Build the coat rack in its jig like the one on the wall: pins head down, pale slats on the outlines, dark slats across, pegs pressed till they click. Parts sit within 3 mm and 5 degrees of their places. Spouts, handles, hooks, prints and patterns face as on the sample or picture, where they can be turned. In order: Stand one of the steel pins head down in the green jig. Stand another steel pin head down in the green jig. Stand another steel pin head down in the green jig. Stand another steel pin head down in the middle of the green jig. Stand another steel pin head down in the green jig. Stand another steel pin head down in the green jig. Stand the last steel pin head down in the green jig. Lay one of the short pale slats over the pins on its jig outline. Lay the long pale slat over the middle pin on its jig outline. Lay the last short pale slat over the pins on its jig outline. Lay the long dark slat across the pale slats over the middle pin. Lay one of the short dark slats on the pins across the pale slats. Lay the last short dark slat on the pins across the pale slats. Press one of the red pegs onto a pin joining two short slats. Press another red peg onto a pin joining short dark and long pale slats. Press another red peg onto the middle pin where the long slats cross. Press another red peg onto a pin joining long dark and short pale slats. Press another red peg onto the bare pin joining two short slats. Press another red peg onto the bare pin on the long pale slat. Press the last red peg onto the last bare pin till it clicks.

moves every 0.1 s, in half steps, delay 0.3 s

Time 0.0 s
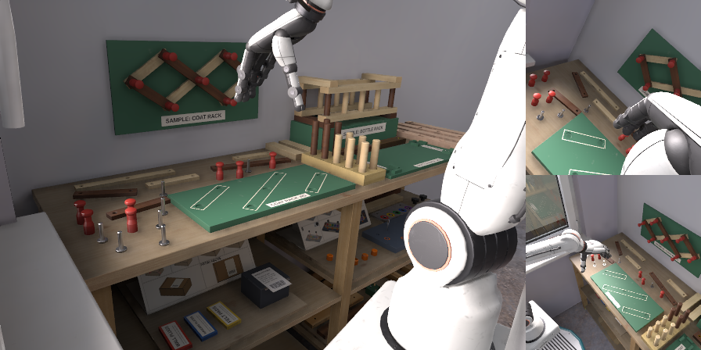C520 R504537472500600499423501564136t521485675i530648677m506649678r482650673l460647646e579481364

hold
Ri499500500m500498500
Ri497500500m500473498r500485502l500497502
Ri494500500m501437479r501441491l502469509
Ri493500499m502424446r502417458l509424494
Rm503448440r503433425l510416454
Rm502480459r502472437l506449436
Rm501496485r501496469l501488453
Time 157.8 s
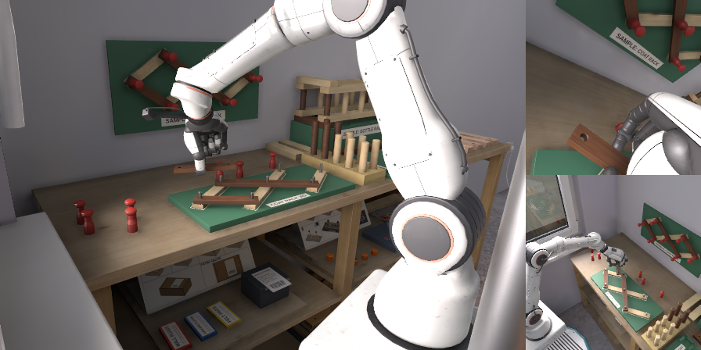C520 R464593509509599508493493599011t524543653i526589656m509563590r486559580l469559572e540489412

R595498556498502504500
R596496557498502504500
R593496555498500504500
R594498558500500504500
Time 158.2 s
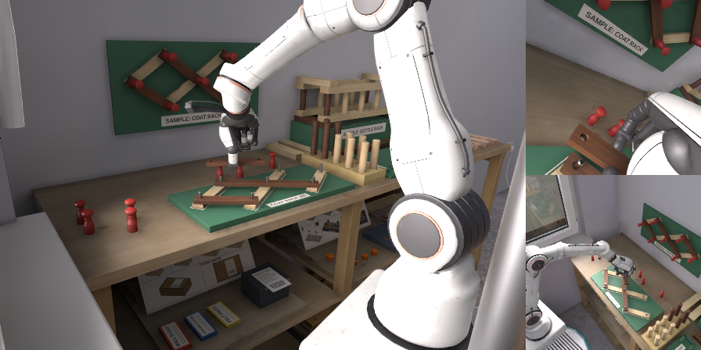C520 R484593522506600505494495600011t524543653i526589656m509564589r486560580l469559572e548487413

R592502557500502504500
R593508555498502504500
R593512555498502504500
R591516554
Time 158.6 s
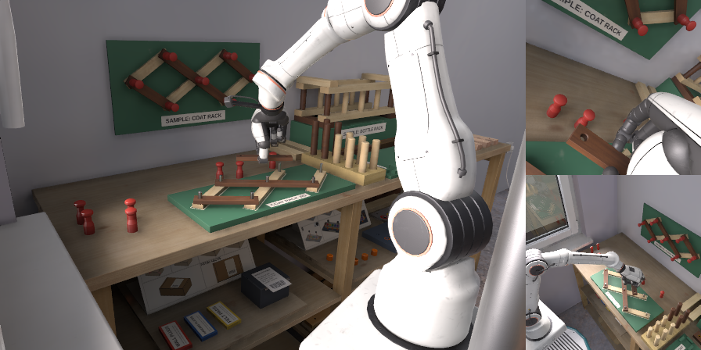C520 R504593535503600503494497600011t524543653i526589656m509564589r486560580l469559572e554487417

R575516543
R554516530
R530508516
R511502506
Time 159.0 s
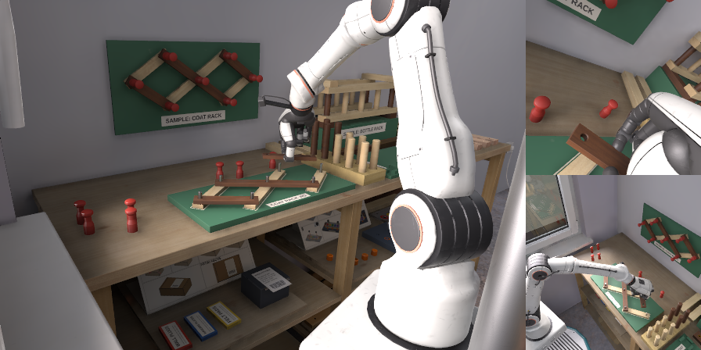C520 R524596547500600501495499600011t524543653i526589656m509564589r486560580l469559572e559489424

hold
R499498497
hold
hold
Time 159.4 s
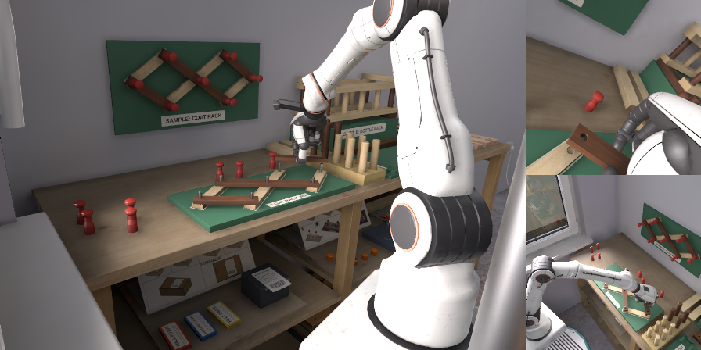C520 R532598552500600501495499600011t524543653i526589656m509564589r486560580l469559572e561490427

Rt503520493i503479489r500501499
R498498495
hold
hold
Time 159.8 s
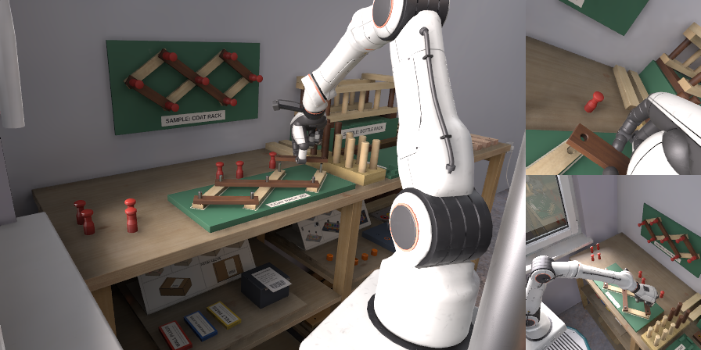C520 R531599552500600501495499600011t524543653i526589656m509564589r486560580l469559572e560490427

hold
R501502498500498500500
R502510501500496500500
R502514501500496500500
